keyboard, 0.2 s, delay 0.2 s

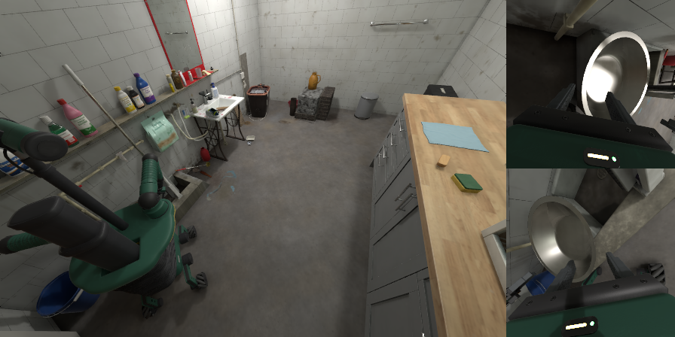R -1003 1241 888, -42 89 -20, 81 46 36, 70. L -1339 1287 633, 19 85 49, 56 -50 66, 70. Base. Camera 1648, -7 71 70, 100 9 0

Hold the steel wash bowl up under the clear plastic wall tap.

R> a7 f17 L> a2 f6 w1
